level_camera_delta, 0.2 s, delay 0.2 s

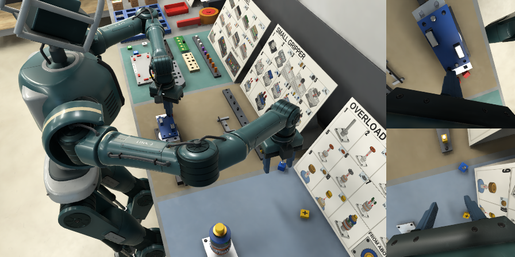R 197 829 684, 0 100 -1, 97 0 26, 63. L -149 851 985, -1 100 4, -91 -3 42, 0. Base. Camera 938, -5 69 72, 100 7 0

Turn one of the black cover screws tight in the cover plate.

R500501498500500500500 L505501481496607502500 B500499499
